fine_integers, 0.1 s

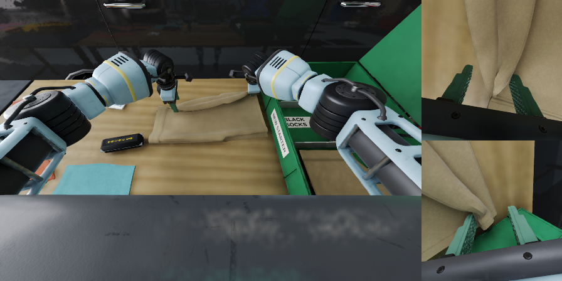R 760 -198 39, 50 -21 -84, 86 2 51, 49. L 663 157 34, 17 -5 -98, -98 -1 -17, 57. Base. Head 0 58. Camera 164 0 518, 53 0 -85, 0 -100 0
75986,-19771,3948,18740,18033,3022,4902,66309,15686,3360,-21620,21418,-2402,5714,0,0,0,19,10100

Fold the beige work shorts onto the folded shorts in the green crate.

76138,-19791,3911,18695,17960,3120,4902,66754,15198,3372,-21542,21348,-2775,5714,8,0,0,24,10093
